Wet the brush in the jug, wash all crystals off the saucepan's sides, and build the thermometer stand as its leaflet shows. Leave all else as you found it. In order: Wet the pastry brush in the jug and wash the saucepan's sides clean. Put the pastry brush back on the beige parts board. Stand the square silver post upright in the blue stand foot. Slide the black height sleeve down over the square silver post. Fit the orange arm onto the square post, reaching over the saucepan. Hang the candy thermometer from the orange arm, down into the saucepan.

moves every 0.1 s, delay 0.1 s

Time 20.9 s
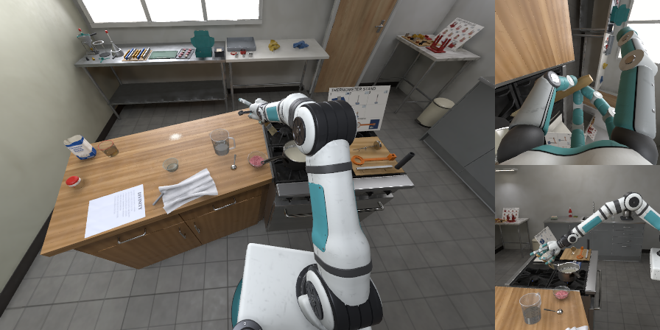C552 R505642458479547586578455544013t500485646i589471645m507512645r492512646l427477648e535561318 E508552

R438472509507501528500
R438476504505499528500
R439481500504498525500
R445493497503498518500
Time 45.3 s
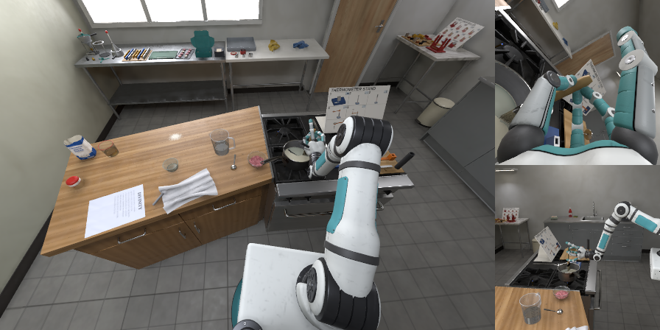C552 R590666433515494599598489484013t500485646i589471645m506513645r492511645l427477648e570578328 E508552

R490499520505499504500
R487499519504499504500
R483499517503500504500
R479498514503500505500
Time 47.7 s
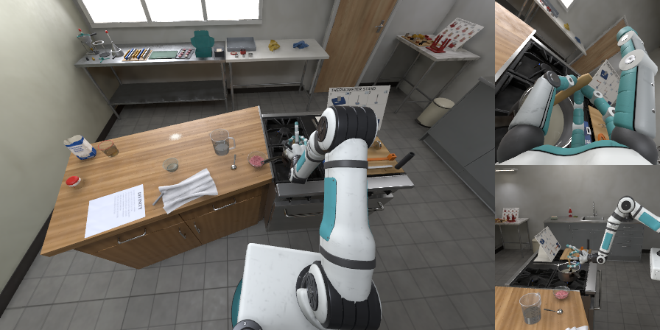C552 R566665421515506599598511485013t500485646i589471645m508512645r494512645l427477648e554566324 E508552

R519489507499500501500
R520475507
R517460507
R516453509498500499500
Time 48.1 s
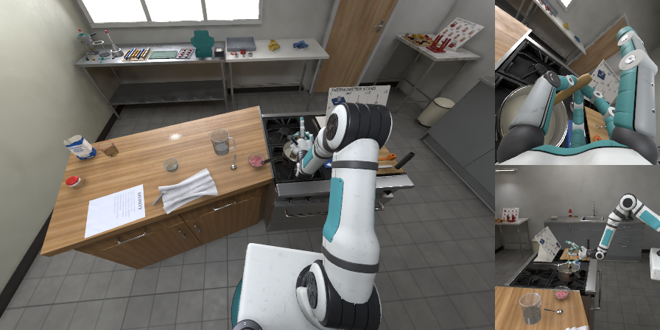C552 R573655424515507599598511485013t500485646i589471645m508512645r494512645l427477648e558559318 E508552

R518455515496501499500
R521471528489501498500
R524488540482500496500
R527500543478500495500
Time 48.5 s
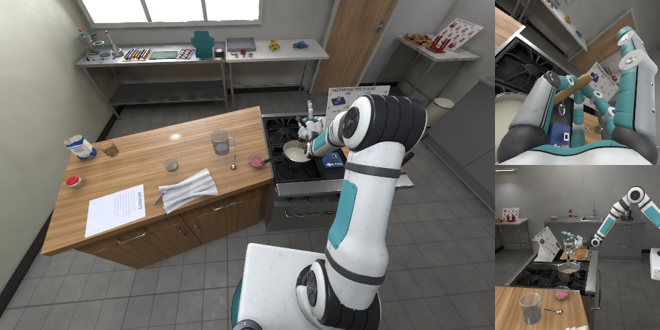C552 R582643437516523596598505483013t500485646i589471645m508512645r494512645l427477648e561552311 E508552

R526505539475500495500
R524506531474499496500
R522503523474498497500
R520500513474497497500
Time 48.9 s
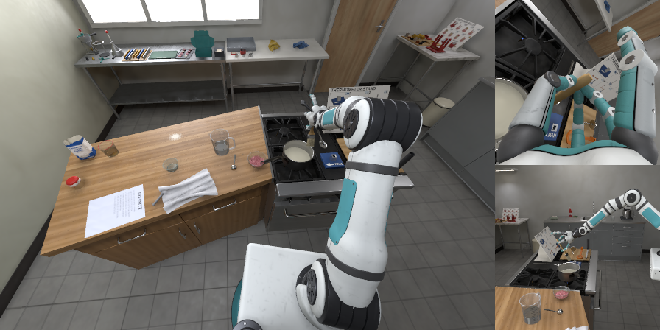C552 R592647451517556581598492485013t500485646i589471645m508512645r494512645l427477648e564558315 E508552

R518495506474496498500
R515490498475495500500
R513487491477495500500
R510487488481496500500
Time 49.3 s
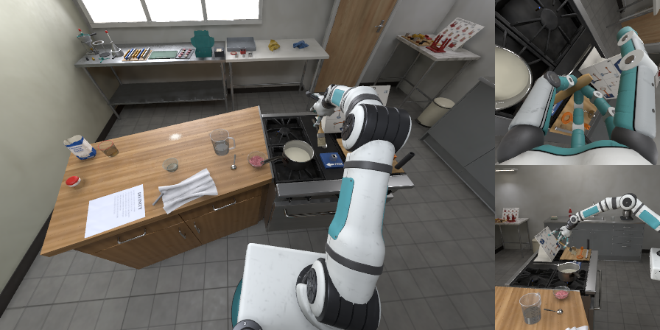C552 R599644451513581556599486496013t500485646i589471645m508512645r494512645l427477648e567564320 E508552

R506489488486497501500
R503493492492498501500
hold
hold
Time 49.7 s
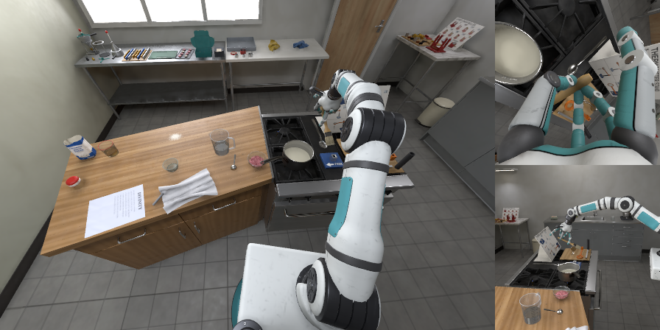C552 R601641448511588545599487501013t500485646i589471645m508512645r494512645l427477648e568567322 E508552

hold
hold
hold
hold
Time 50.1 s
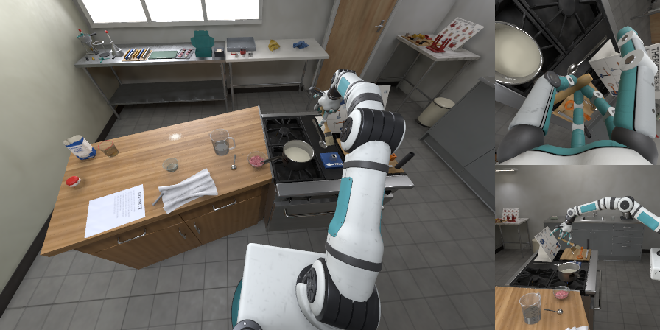C552 R601641448511588545599487501013t500485646i589471645m508512645r494512645l427477648e568567322 E508552

R500499498
hold
R500499498
hold
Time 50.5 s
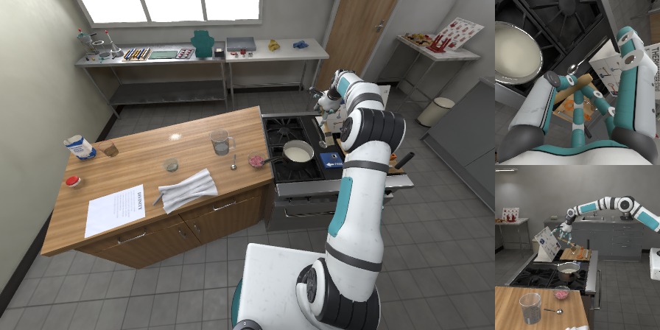C552 R600641448511588545599487501013t500485646i589471645m508512645r494512645l427477648e568567322 E508552

hold
R487499508503500499500
R471499517507499498500
R453499525511497498500
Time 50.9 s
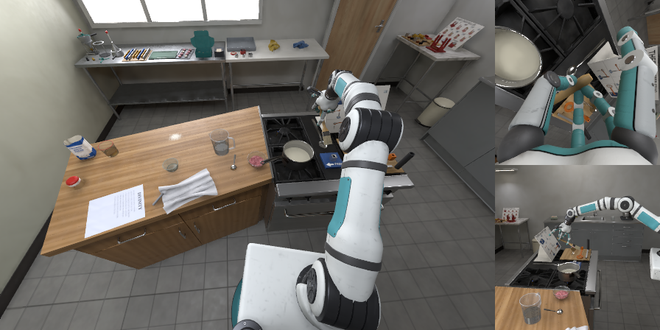C552 R594641452512586550599485501013t500485646i589471645m508512645r494512645l427477648e565567323 E508552

R442497529514495498500
R435495529516494499500
R433494525516494501500
R431493520515494502500
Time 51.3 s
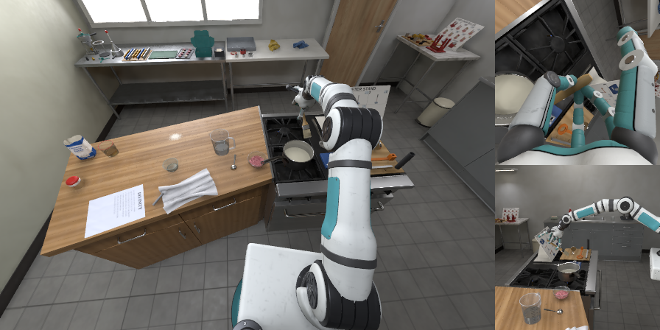C552 R567640466508573568598483506013t500485646i589471645m508512645r494512645l427477648e555567324 E508552

R430492516515493503500
R429491512515492504500
R429491508514491504500
R429489503513491505500
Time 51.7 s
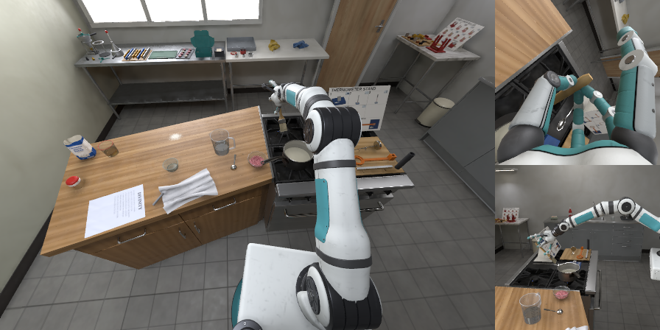C552 R535636473496556583598486514013t500485646i589471645m508512645r494512645l427477648e545567324 E508552

R429489498513491506500
R428488494512490507500
R428489490512490508500
R428489485511490508500
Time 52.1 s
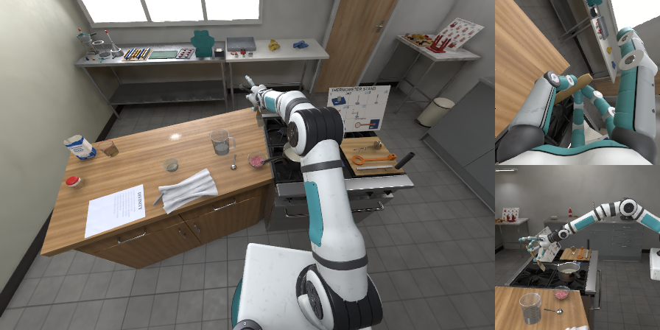C552 R503631472479539590596492525013t500485646i589471645m508512645r494512645l427477648e535567323 E508552

R430490482510489508500
R434492481509490507500
R440499481507491507500
R448507484504494505500
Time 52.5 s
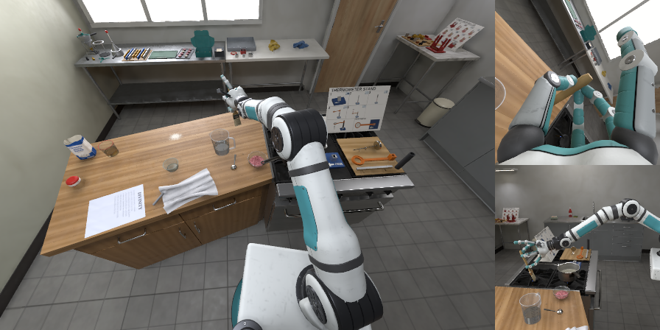C552 R472628464463524590592499539013t500485646i589471645m508512645r494512645l427477648e527568321 E508552

R455514488502496502500
R464515492
R474515495
R487507497500500501500
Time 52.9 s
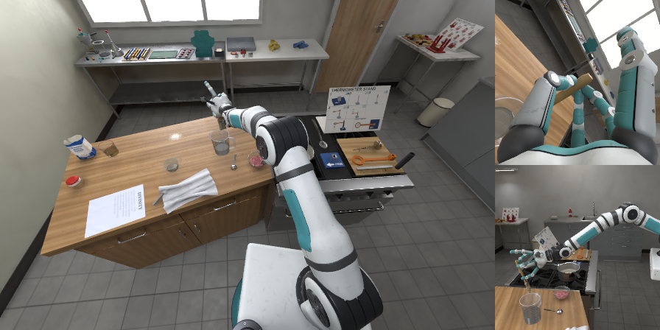C552 R456635461460522589591500542013t500485646i589471645m508512645r494512645l427477648e519574322 E508552

R497501497
R502498498
hold
hold
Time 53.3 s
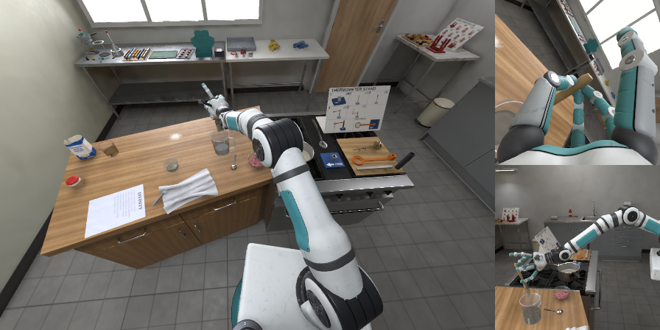C552 R454635461459521589591500542013t500485646i589471645m508512645r494512645l427477648e518575322 E508552

hold
hold
R502498499
hold
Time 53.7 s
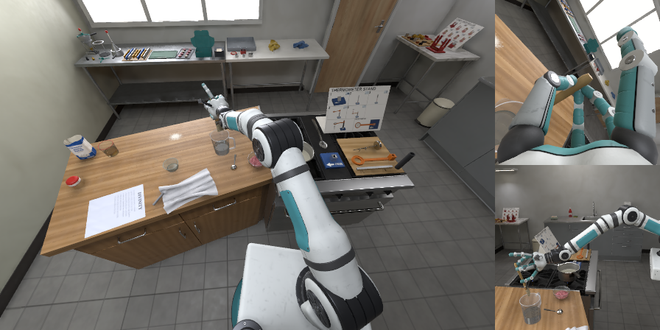C552 R455636461459521589591500542013t500485646i589471645m508512645r494512645l427477648e518575322 E508552

hold
R501498498
hold
R501505499499500499500
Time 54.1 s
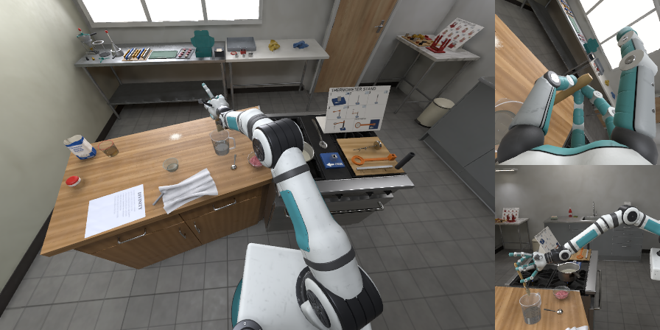C552 R455635461459521589591500542013t500485646i589471645m508512645r494512645l427477648e518575322 E508552

R500519500497500498500
R500530502495500497500
R499534502494500497500
R499534502493500497500
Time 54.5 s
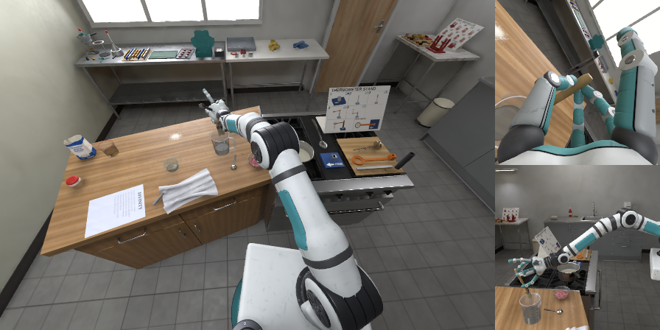C552 R454648462460529587591499542013t500485646i589471645m508512645r494512645l427477648e517581325 E508552

R499534501493500497500
R500534501493500497500
R500535501493500497500
R500533502494500497500
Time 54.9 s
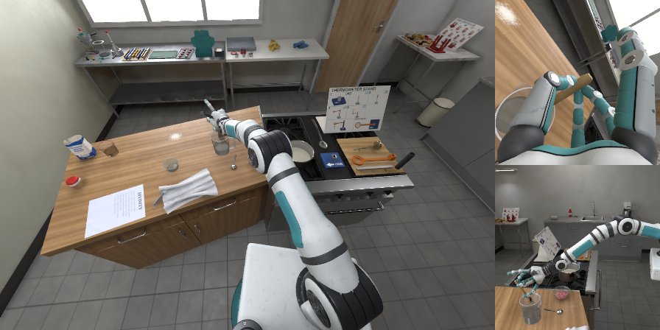C552 R453664463462540583591500542013t500485646i589471645m508512645r494512645l427477648e515591328 E508552

R500529502494500497500
R500520500496500498500
R501508499
hold
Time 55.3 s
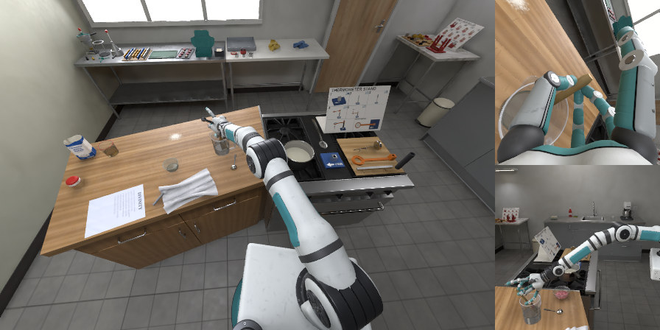C552 R453674464463546581591499542013t500485646i589471645m508512645r494512645l427477648e515599330 E508552

R502498498
hold
hold
R502483497502500501500
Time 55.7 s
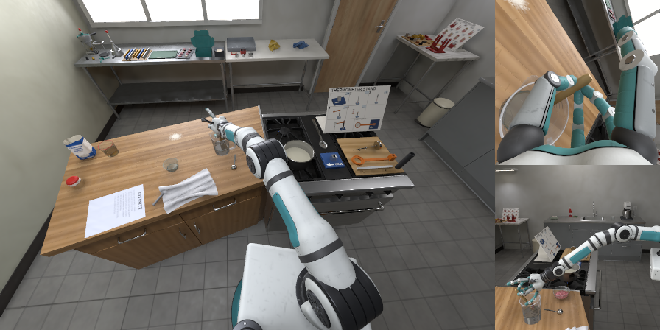C552 R453674464463546581591499542013t500485646i589471645m508512645r494512645l427477648e515599330 E508552

R503467496505500503500
R504456495506499504500
R504454494507499504500
R503451494508500504500
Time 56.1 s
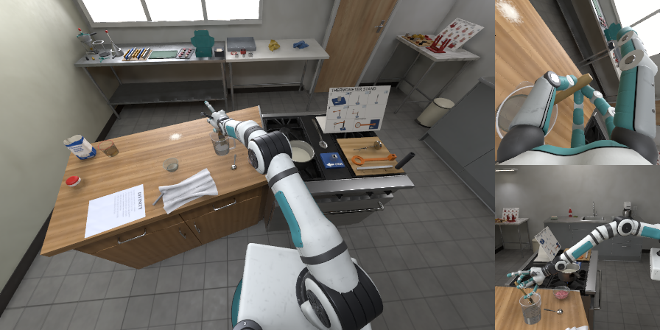C552 R454657463461537584591500542013t500485646i589471645m508512645r494512645l427477648e516586327 E508552

R503452494508500503500
R505451494508500503500
R512453493508501504500
R531465487507504503500
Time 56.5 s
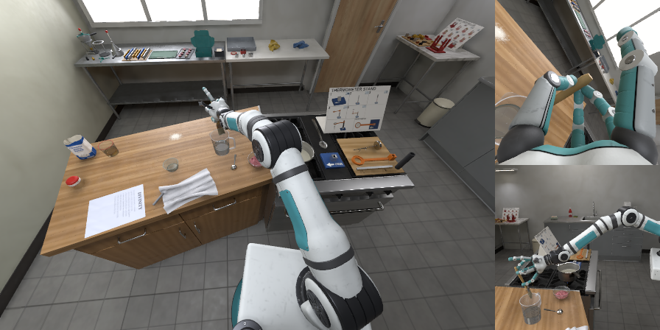C552 R456636460460524588591500542013t500485646i589471645m508512645r494512645l427477648e519574322 E508552

R551479482506508502500
R564490479505510501500
R569497479504510501500
R570500479504510501500
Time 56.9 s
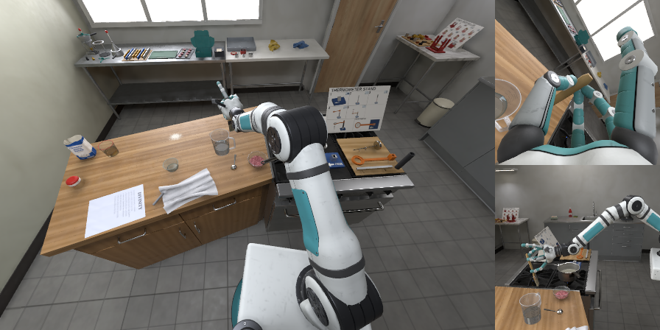C552 R482630452471516594596499530013t500485646i589471645m508512645r494512645l427477648e528560315 E508552

R569501479504511500500
R569501478504511500500
R570501478504511500500
R570501478504511500500
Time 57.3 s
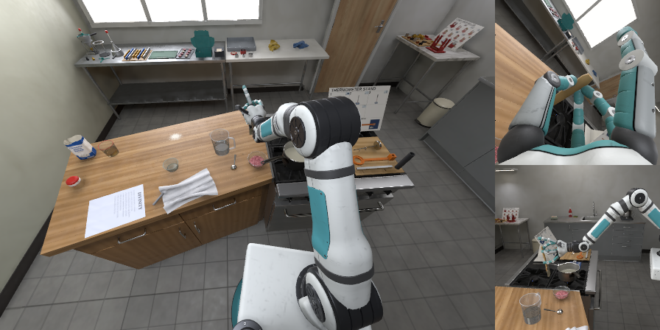C552 R512631443486510598599498514013t500485646i589471645m508512645r494512645l427477648e537552310 E508552

R570501479504511501500
R570500479504511501500
R570500479504511500500
R570501479504511500500
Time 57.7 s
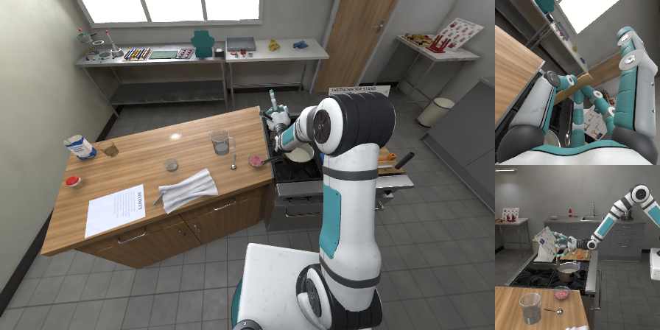C552 R543631434502504600600499498013t500485646i589471645m508512645r494512645l427477648e546549307 E508552

R568503481503510501500
R562507485503508501500
R553512490502506500500
R540516495501504500500
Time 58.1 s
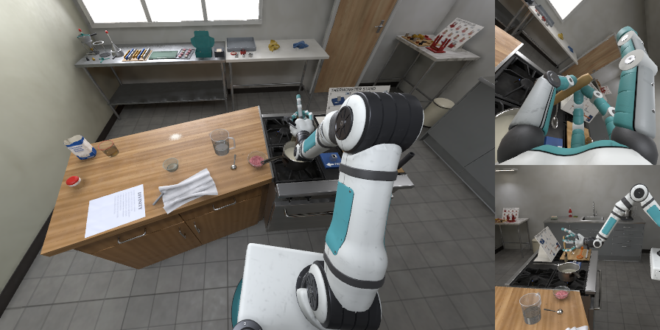C552 R570634428514500599599500486013t500485646i589471645m508512645r494512645l427477648e556550309 E508552

R528515499
R514509500
R504502499
hold
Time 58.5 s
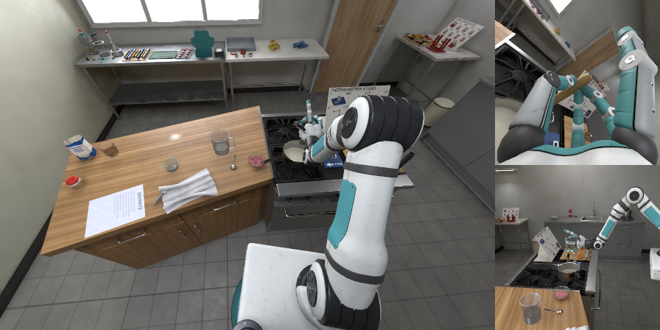C552 R577639428515500599599500485013t500485646i589471645m508512645r494512645l427477648e559553311 E508552

hold
R502514498501500499500
R503530497501500498500
R505538500502500496500
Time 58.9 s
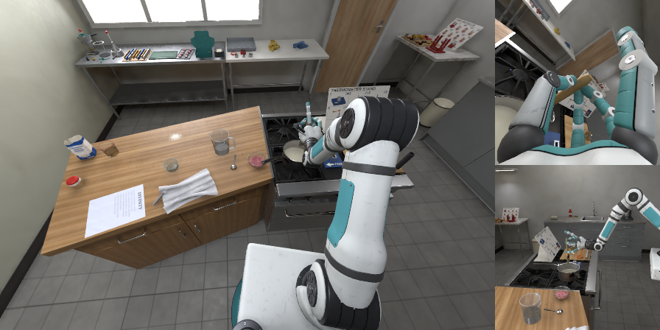C552 R578645428515499599599498485013t500485646i589471645m508512645r494512645l427477648e560557316 E508552

R507539502503500495500
R509538503503500495500
R512534504502500495500
R516524505501500497500
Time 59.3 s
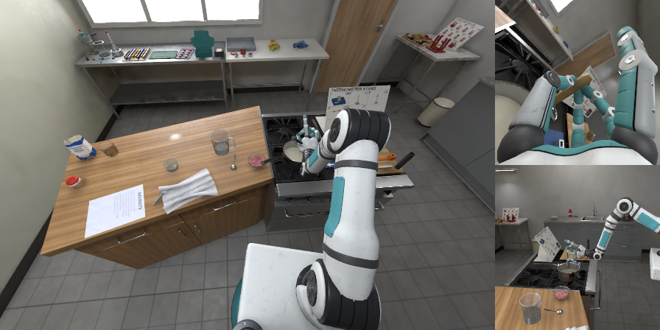C552 R581662429515494599598491485013t500485646i589471645m508512645r494512645l427477648e564572326 E508552

R519513506
R519504504
R517500500499500499500
R513498493497500499500
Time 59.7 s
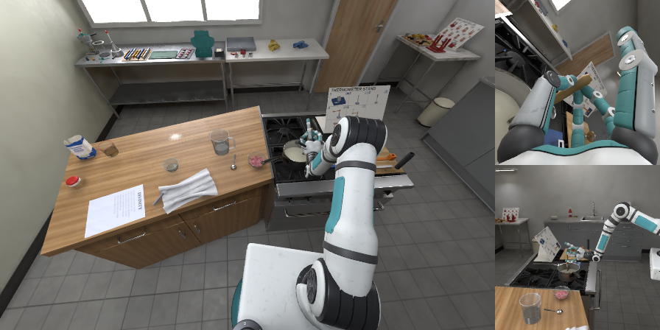C552 R589666431515494599598490485013t500485646i589471645m507512645r493511645l427477648e569577328 E508552

R509498487496500499500
R506498483497500499500
R502498482497500500500
R499498482496500500500
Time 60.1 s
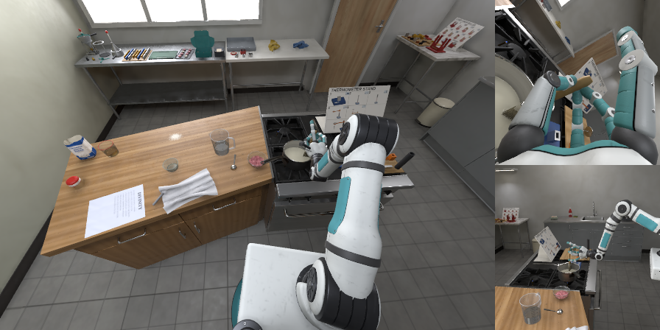C552 R591666425514499599598489486013t500485646i589471645m506512645r492511645l427477648e571572325 E508552

R496498482496501501500
R494497482497501501500
R493498483497500501500
R492498484497500502500
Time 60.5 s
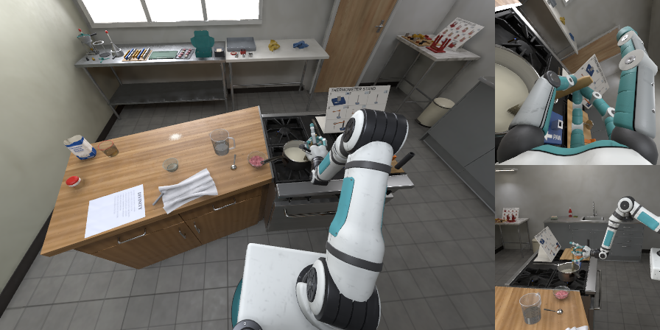C552 R589665418515505599598489486013t500485646i589471645m506512645r492511646l427477648e570567322 E508552

R490498485497500503500
R487499486498500503500
R486499487498500503500
R485499488499500504500
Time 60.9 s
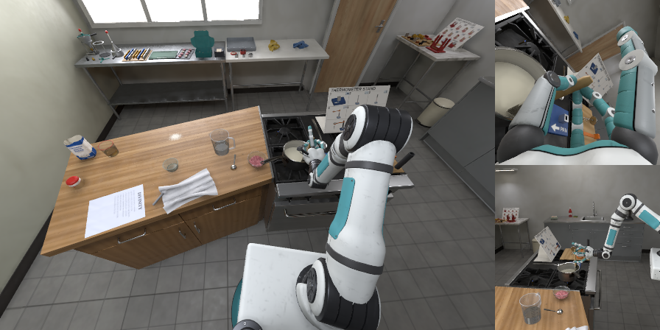C552 R583665412515509598599493486013t500485646i589471645m506512645r492511646l427477648e567562319 E508552

R484499490499501504500
R482499492499501504500
R481499494500500504500
R481500499501500504500
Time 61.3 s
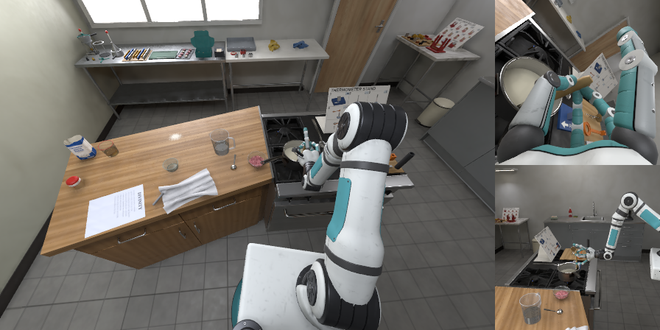C552 R575665409515511598599499485013t500485646i589471645m506512645r492511646l427477648e561561319 E508552

R481500505501500504500
R483500509501500503500
R485499511502500503500
R487500512502500504500
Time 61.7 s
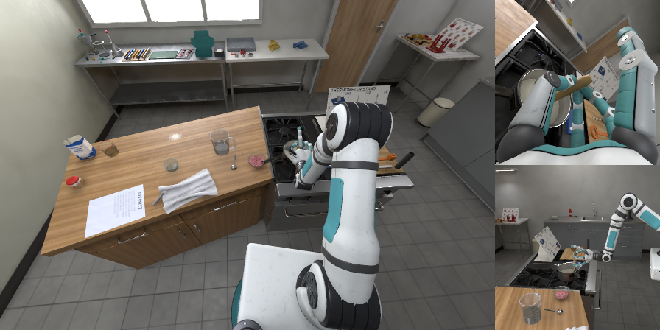C552 R567666413515510598599505485013t500485646i589471645m507512645r493512646l427477648e556562321 E508552

R489499514502500504500
R491500514503500503500
R492500515503500502500
R494499516503500502500
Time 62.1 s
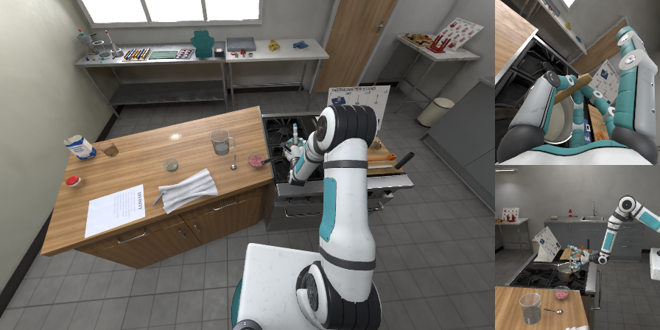C552 R563666420514506599598509485013t500485646i589471645m508511645r494512645l427477648e553566324 E508552

R496499516503500502500
R498500516504500501500
R501500516504500500500
R506499515504500500500
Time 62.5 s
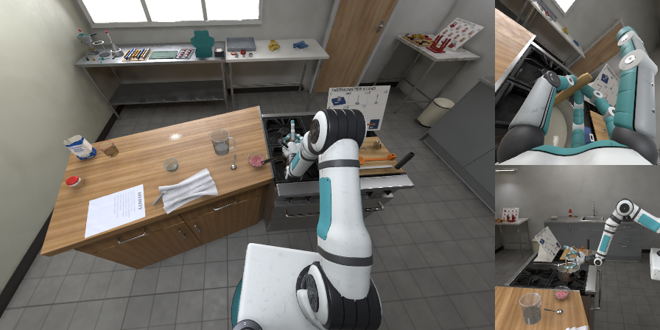C552 R562666428515501599598511485013t500485646i589471645m508511645r494512645l427477648e552571327 E508552

R511499512503501500500
R509499506502501500500
R504499501501500500500
hold
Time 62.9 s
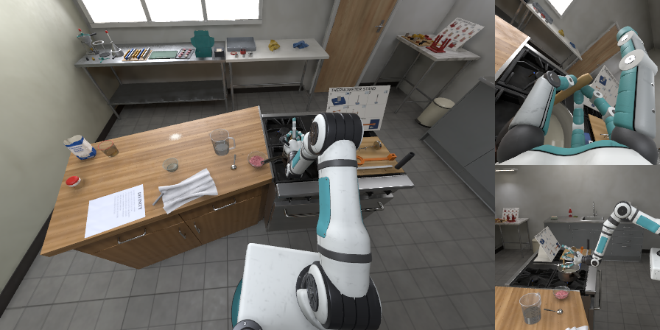C552 R564666431515498599598511485013t500485646i589471645m508511645r494512645l427477648e553574329 E508552

hold
hold
hold
R509497496501500501500
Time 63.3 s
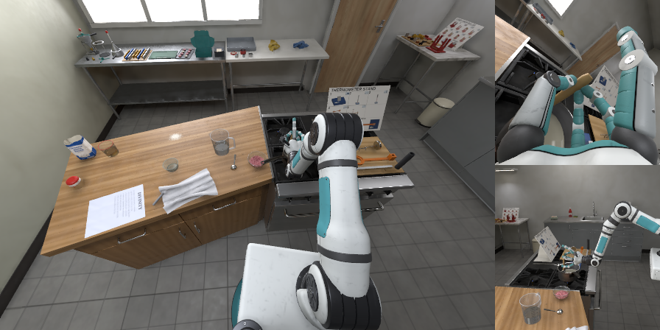C552 R564666431515498599598511485013t500485646i589471645m508511645r494512645l427477648e553574329 E508552

R517492493
R519481492
R518469492
R516459493
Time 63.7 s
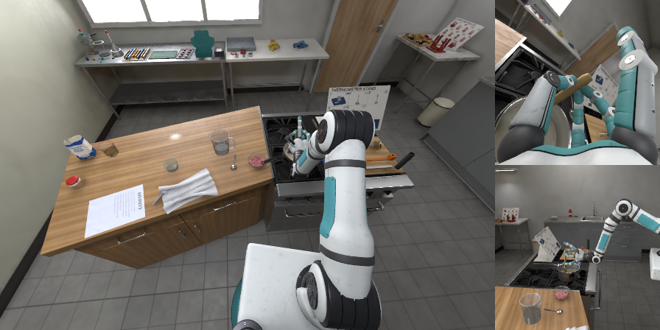C552 R571658429515498599598512485012t500485646i589471645m508511645r494512645l427477648e558567324 E508552

R515456496499500500500
R518464511494500499500
R523476527487501497500
R524491537481501496500
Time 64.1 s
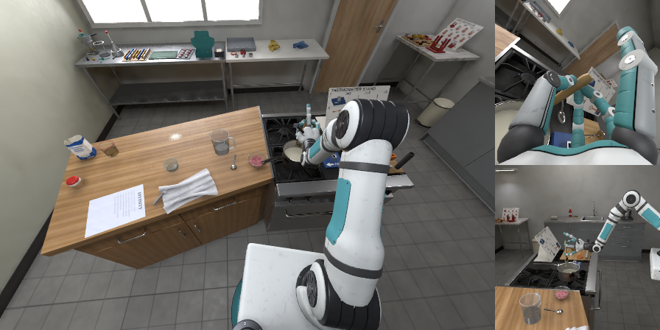C552 R579644434516507599598509484012t500485646i589471645m508511645r494512645l427477648e560556315 E508552

R523502539478501496500
R522507535476500496500
R521507530475499496500
R519504522475499496500
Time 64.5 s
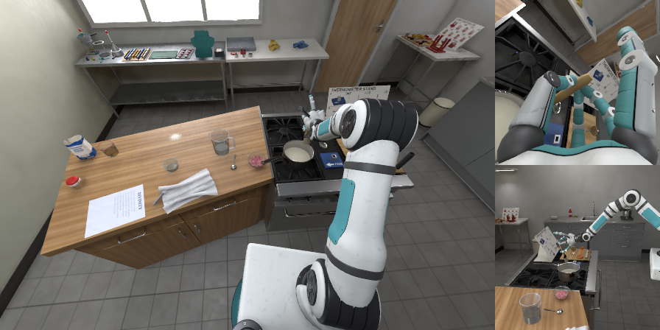C552 R589647450517540590598496483013t500485646i589471645m508511645r494512645l427477648e563558316 E508552

R518501515475499497500
R516496508475497498500
R515493501475496499500
R514488493475496499500
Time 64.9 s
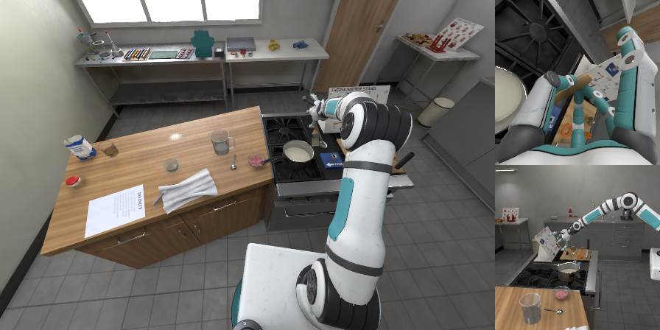C552 R596647454516569570599487490012t500485646i589471645m508511645r494512645l427477648e566562319 E508552

R512485488476495500500
R508484486481496501500
R505487486486497501500
R502492491492498500500
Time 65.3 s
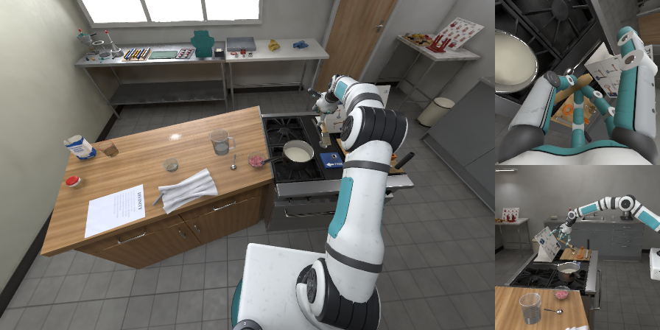C552 R600641449512587548599486501013t500485646i589471645m508511645r494512645l427477648e568566321 E508552

R501497496
hold
hold
hold
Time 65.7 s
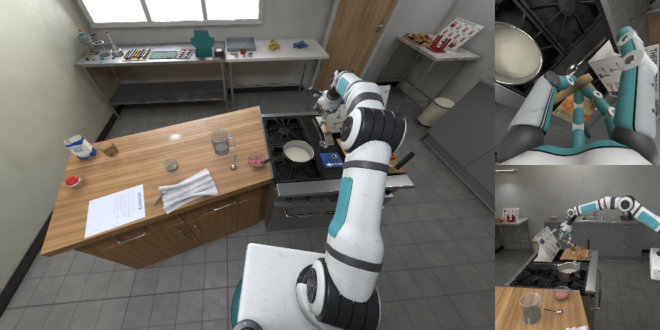C552 R600641448512588546599486501013t500485646i589471645m508511645r494512645l427477648e568566322 E508552

hold
hold
R500500498
hold
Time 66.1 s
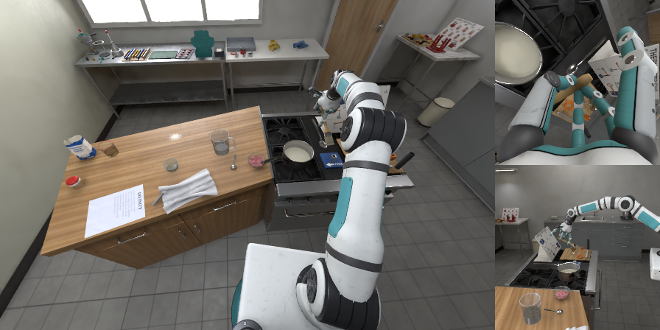C552 R600641448512588546599486501013t500485646i589471645m508511645r494512645l427477648e568566322 E508552

R500499498
hold
hold
R498503504505501500500
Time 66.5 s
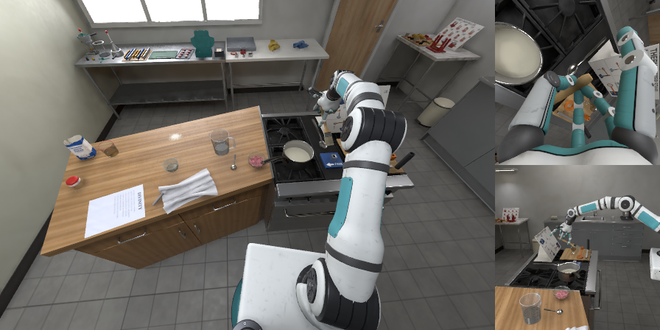C552 R600641448512588546599486501013t500485646i589471645m508511645r494512645l427477648e568566321 E508552

R495507509512502499500
R491509509518503498500
R489508507522503498500
R486504502523502499500
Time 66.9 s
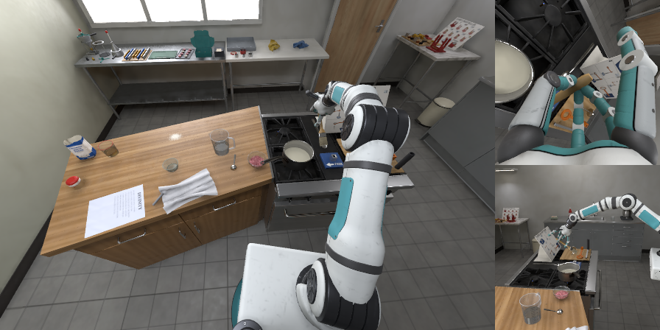C552 R596645453516574566599485494012t500485646i589471645m508511645r494512645l427477648e565561318 E508552

R485500497524502500500
R483496488526502500500
R480492480527501501500
R479486471527500501500
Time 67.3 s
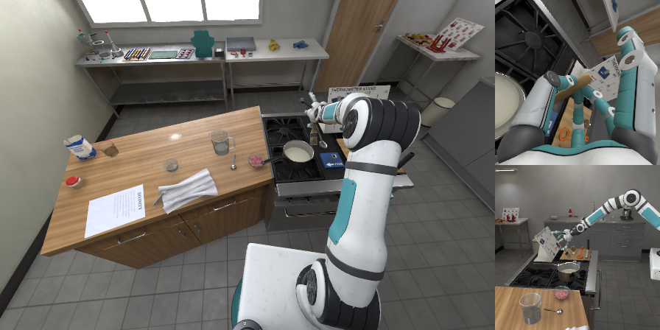C552 R588643449518544588598489486012t500485646i589471645m508511645r494512645l427477648e562555313 E508552

R478482464527500502500
R479482457526499502500
R480484455524499502500
R486497466517499502500
